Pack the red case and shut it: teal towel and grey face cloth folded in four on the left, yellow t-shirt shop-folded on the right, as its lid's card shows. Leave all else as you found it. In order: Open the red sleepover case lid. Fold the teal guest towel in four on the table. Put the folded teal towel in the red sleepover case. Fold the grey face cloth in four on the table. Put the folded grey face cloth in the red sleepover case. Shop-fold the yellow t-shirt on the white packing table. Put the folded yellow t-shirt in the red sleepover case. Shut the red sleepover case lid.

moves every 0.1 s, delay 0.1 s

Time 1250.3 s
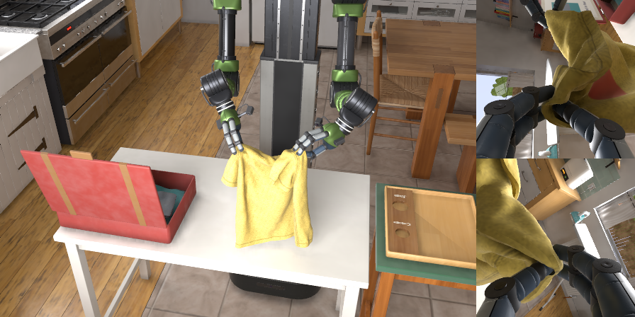C534 R497712579518536409464416460000t500495646i512504647m488504648e487715700 L544713571412524459517597519000t500503645i512492647m488492647e594714672

R499479499493505514500 L492517500505497502500
R500478499493505514500 L489518500505498502500
R501476499493505514500 L485519501505497502500
R501476499494505514500 L481520502506497503500
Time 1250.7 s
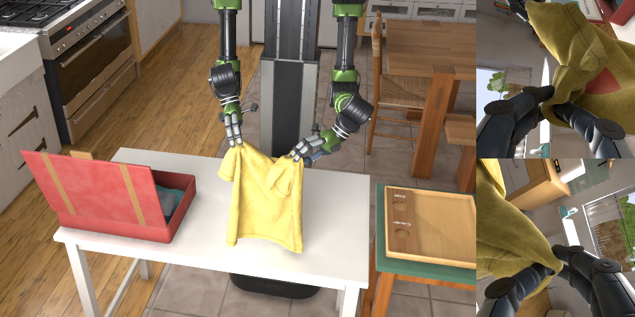C534 R497706578509533406474410466000t500495646i512504647m488504648e488715700 L542717571413524458515596524000t500503645i512492647m488492647e594714672

R502476499494505514500 L478520503506497503500
R502477499495505513500 L477519503506497503500
R503479500495504511500 L479518503505498502500
R502481500496503509500 L482515502504498502500
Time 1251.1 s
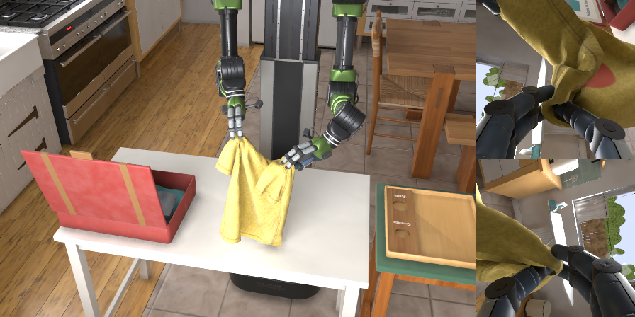C534 R497698577499527404487405473000t500495646i512503647m488504648e491714698 L535724571413524457511594531000t500503645i512492647m488492647e592715674

R502486500497503507500 L485512502503498501500
R502489500498502506500 L489508502
L493505502
hold
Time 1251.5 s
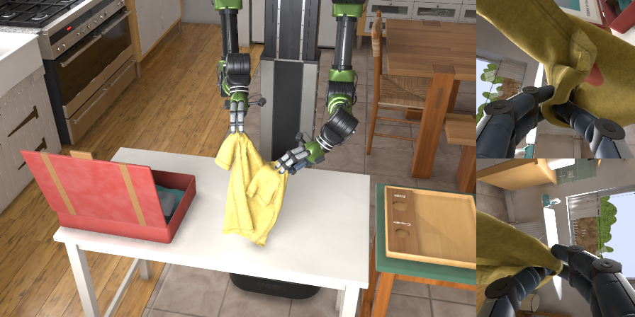C534 R498695577496525403492403476000t500495646i512503647m488504648e492714697 L531728571414525456510594533000t500503645i512492647m488492647e591715674

hold
hold
hold
hold
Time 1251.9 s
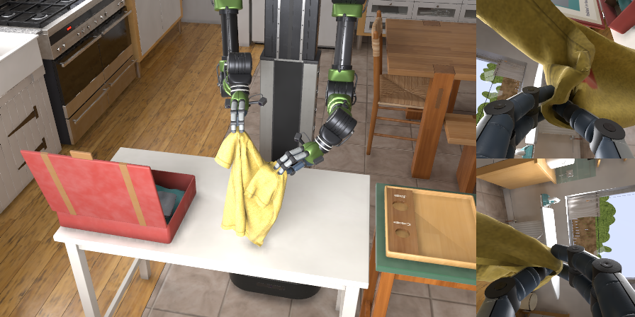C534 R498694577495524403493403476000t500495646i512503647m488504648e492714697 L530728571414525456510594534000t500503645i512492647m488492647e591715674

hold
hold
hold
hold
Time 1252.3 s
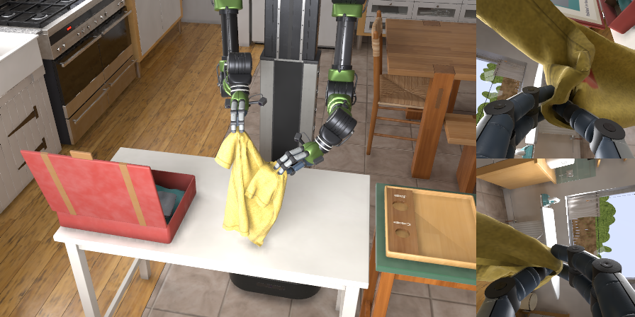C534 R498694577495524403493403476000t500495646i512503647m488504648e492714697 L530728571414525456510594534000t500503645i512492647m488492647e591715674

hold
hold
Lt500472481i500523487m500525486
Lt500487491i500510494m500512493
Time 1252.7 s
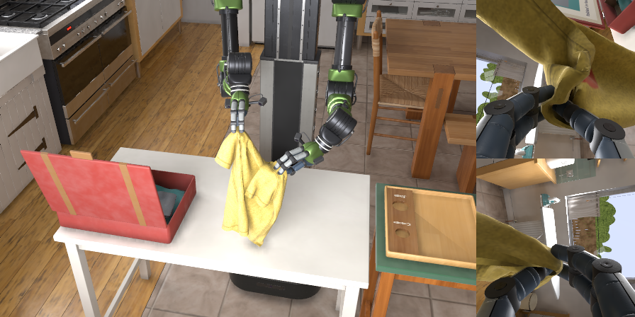C534 R498694577495524403493403476000t500495646i512503647m488504648e492714697 L530728571414525456510594534000t500503645i512492647m488492647e591715674

Lt500513499i500489499m500490498
Lt500526500i500478500m500478499
Lt500530501i500476501m500476500
Lt500520501i500484501m500484501
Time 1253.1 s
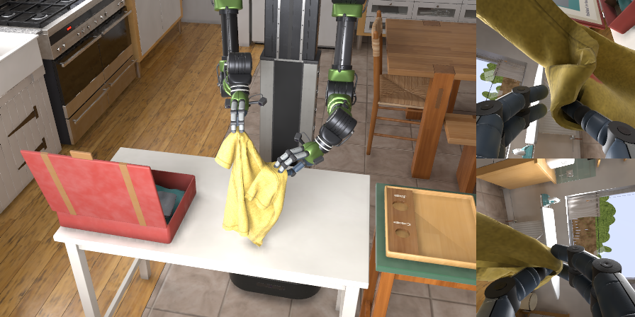C534 R498694577495524403493403476000t500495646i512503647m488504648e492714697 L530728571414525456509594534024t500520645i512479646m488479646e591715674

Lt500507500i500494500m500494500
Li500499500
hold
hold
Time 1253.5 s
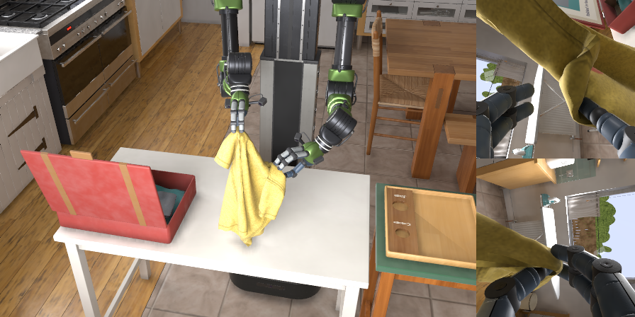C534 R498694577495524403493403476000t500495646i512503647m488504648e492714697 L530728571414525456509594534047t500533645i512469647m488469646e591715674

hold
hold
hold
hold
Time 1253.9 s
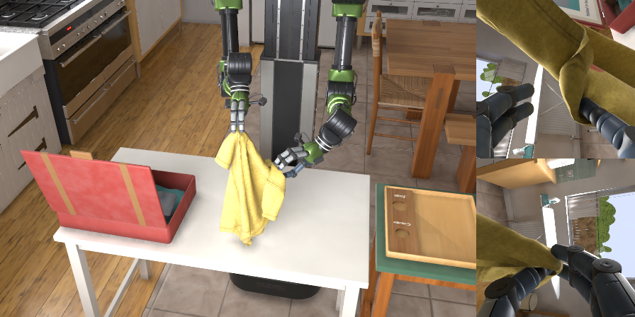C534 R498694577495524403493403476000t500495646i512503647m488504648e492714697 L530728571414525456509594534047t500533645i512469647m488469646e591715674

hold
hold
hold
hold
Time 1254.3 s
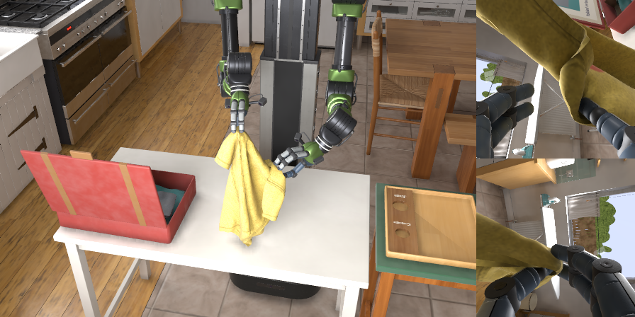C534 R498694577495524403493403476000t500495646i512503647m488504648e492714697 L530728571414525456509594534047t500533645i512469647m488469646e591715674

L502499502t500501500i500498500m500498500
L506497504
L511496506
L515494508
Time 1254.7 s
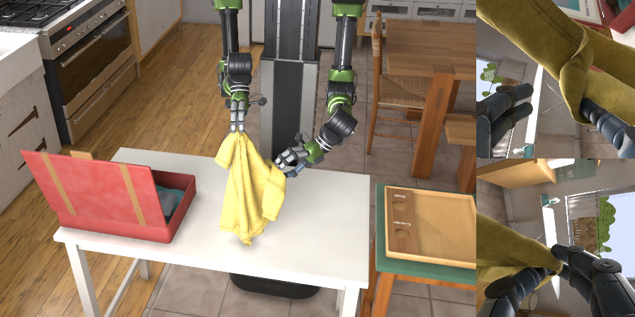C534 R498694577495524403493403476000t500495646i512503647m488504648e492714697 L531728572414525456509594534049t500533645i512467647m488467646e591715674

L520493511
L523493514501500501500
L524495517503500502500
L521498520506499504500
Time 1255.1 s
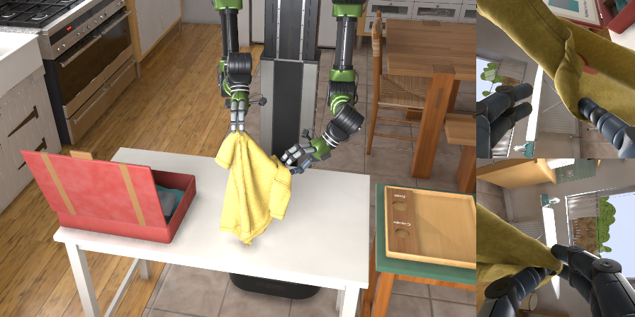C534 R498694577495524403493403476000t500495646i512503647m488504648e492714697 L537726575414525456509594534049t500534645i512467647m488467646e593716677

L517502519509497506500
L512505516512496508500
L508507513515495510500
L506508511516495510500
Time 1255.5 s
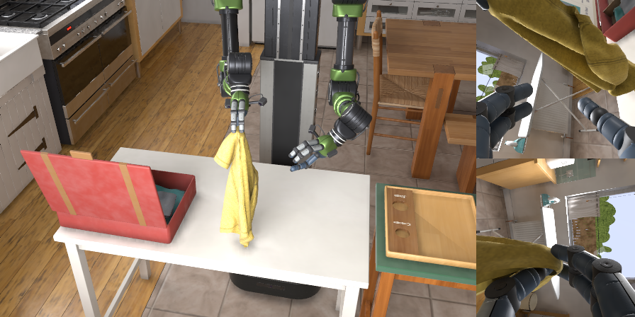C534 R498694577495524403493403476000t500495646i512503647m488504648e492714697 L542727580414523455502590543049t500534645i512467647m488467646e595717681

L505508509517495510500
L504508509516495510500
L503507508516495511500
L503508508516495511500
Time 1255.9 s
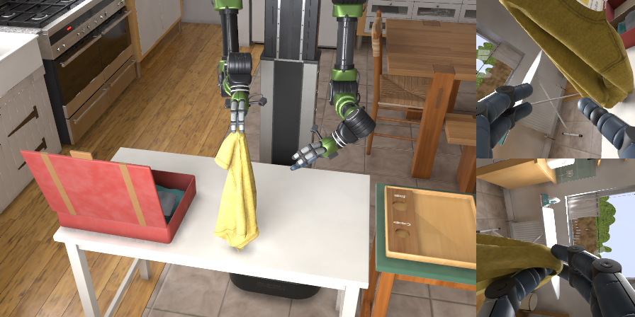C534 R498694577495524403493403476000t500495646i512503647m488504648e492714697 L544729582414522455490581558049t500534645i512467647m488467646e596717683

L503508508517495511500
L503508509517495510500
L502508510517495510500
L502508510516495510500
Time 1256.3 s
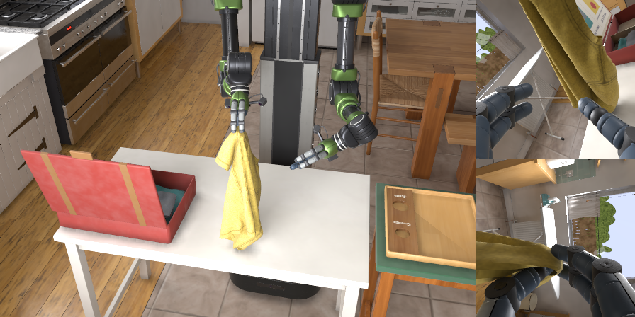C534 R498694577495524403493403476000t500495646i512503647m488504648e492714697 L545732584414520454478568570049t500534645i512467647m488467646e596718684

L502508511516495511500
L501508511516495511500
L501508511516495511500
L500509511516495511500
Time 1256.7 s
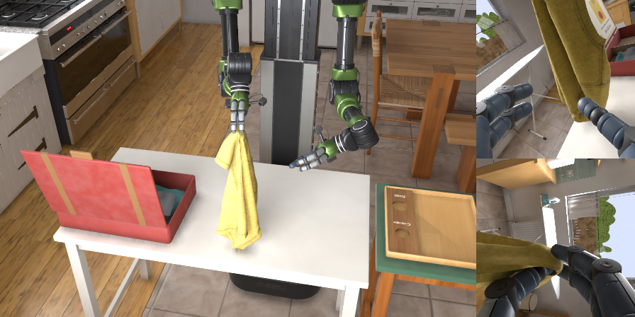C534 R498694577495524403493403476000t500495646i512503647m488504648e492714697 L545734587414519452468552579049t500534645i512467647m488467646e597718686

L499509512516495511500
L498509512516495510500
L498508511517495510500
L498508511517495510500
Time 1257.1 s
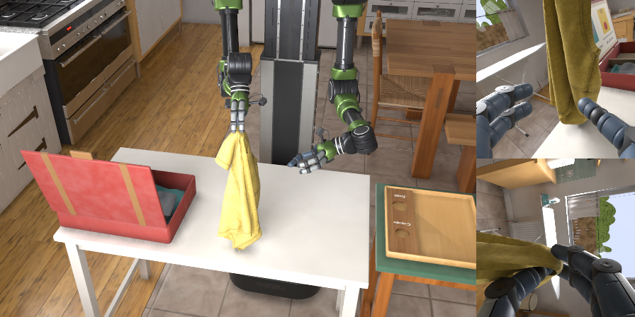C534 R498694577495524403493403476000t500495646i512503647m488504648e492714697 L545738591415518451457532585049t500534645i512467647m488467646e597719690

L497508511517495511500
L497508511516495510500
L496508510514495509500
L497507509512496508500
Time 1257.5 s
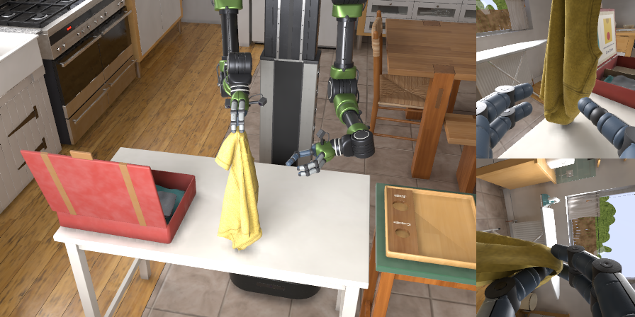C534 R498694577495524403493403476000t500495646i512503647m488504648e492714697 L544740593416517449451514586049t500534645i512467647m488467646e597719692

L497505508510497507500
L498504506507497505500
L498502504505498503500
hold
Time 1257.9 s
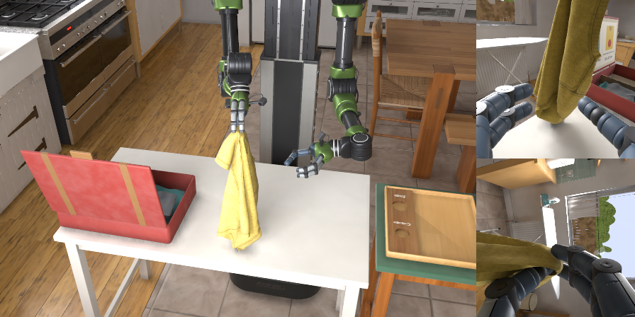C534 R498694577495524403493403476000t500495646i512503647m488504648e492714697 L544742595416517448447501585049t500534645i512467647m488467646e597720695

hold
hold
hold
hold
hold
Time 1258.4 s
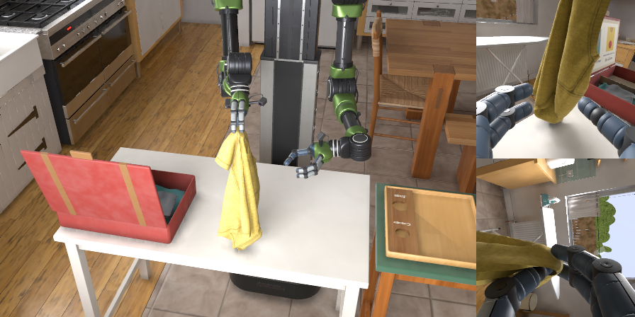C534 R498694577495524403493403476000t500495646i512503647m488504648e492714697 L543742595416517448447500585049t500534645i512467647m488467646e597720695

hold
hold
hold
hold
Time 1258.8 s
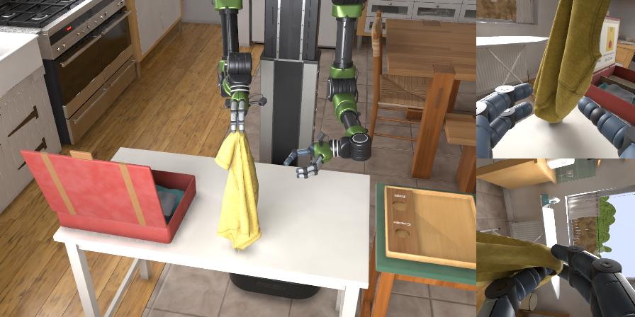C534 R498694577495524403493403476000t500495646i512503647m488504648e492714697 L543742595416517448447500585049t500534645i512467647m488467646e597720695

R500499502499501500500
R501499502499503500500 L501500501
R502498502499505500500
R503498503499507499500 L502501500
R504499503499509499500 L503502500
R504499503499510499500 L504502500
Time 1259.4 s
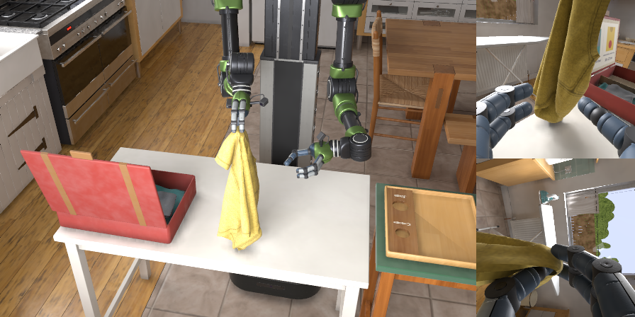C534 R498694577491524403492403477000t500495646i512503647m488504648e493714697 L544742595416517448447500585049t500534645i512467647m488467646e597720695

R504499503499512499500 L504503500499499500500
R505499503499512499500 L504502500
R505499503499513499500 L504503500
R505499503499513499500 L504503500500499500500
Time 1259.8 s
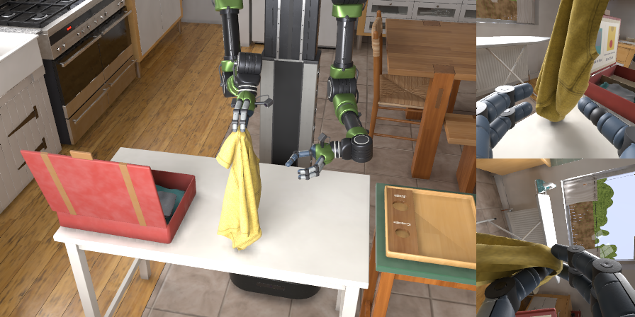C534 R499694577481523405488403479000t500495646i512504647m488504648e495714697 L545743595417517447447500585049t500534645i512467647m488467646e597720695

R505499503499513499500 L504503500
R505499503499513498500 L503503500
R505499503499513498500 L503502501
R505499503499513499500 L503502501
